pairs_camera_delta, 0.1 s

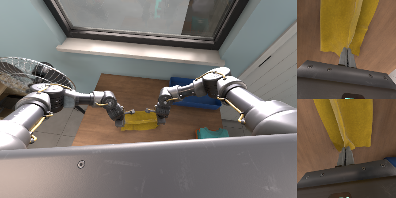R 73 147 839, -3 46 88, -5 -88 46, 2. L -173 160 831, 3 45 89, 5 89 -45, 2. Base. Camera 855, 0 -48 -88

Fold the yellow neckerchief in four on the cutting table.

R: position x=+0 y=+3 z=+0 grip=-2 | L: position x=+0 y=+2 z=+0 rotation rx=-0.5 ry=+0.0 rz=+0.0 grip=-2
